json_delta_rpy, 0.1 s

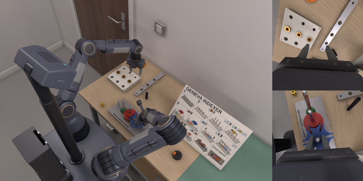R 381 -48 78, 9 49 -87, 99 -17 1, 26. L 600 201 142, 1 0 -100, 39 -92 0, 58. Base. Camera -132 -559 1292, 43 44 -79, 72 -69 0

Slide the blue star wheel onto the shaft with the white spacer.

{"right": {"grip": 0.36}}
